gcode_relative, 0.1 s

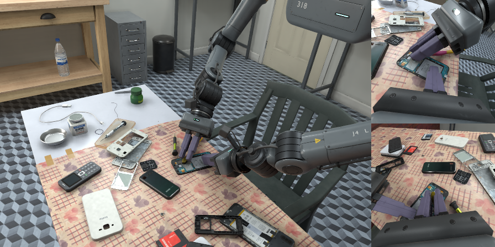R 523 -18 30, 65 43 -63, 56 -83 0, 12. L 471 18 20, 13 -81 -57, -99 -16 0, 0. Base. Camera 892 508 579, -47 -68 -56, -84 53 5

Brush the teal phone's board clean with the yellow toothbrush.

T1 G91 G1 X1.7 Y10.5 Z0.0 A0.0 B0.0 C0.0 S0.0
T2 G91 G1 X0.0 Y0.0 Z0.0 A0.0 B0.0 C0.0 S0.2
